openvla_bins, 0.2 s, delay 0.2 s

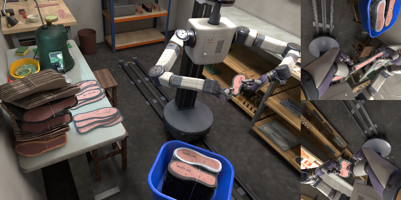R 462 -52 1304, 78 -39 49, 1 79 61, 0, tips 15 39 124, 21 53 126, 4 53 125, -13 48 122, -28 50 109. L 553 -97 1371, -98 -17 6, 10 -83 -55, 0, tips 15 -36 125, 21 -51 126, 4 -50 125, -12 -49 121, -28 -49 109. Base. Camera 1706, 6 -76 -65

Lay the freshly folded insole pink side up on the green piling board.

128 128 128 128 128 128 0 128 128 128 128 128 128 128 128 128 128 128 128 128 128 128 128 128 128 128 128 128 48 128 137 128 128 119 127 128 120 128 128 120 128 127 119 128 128 128 128
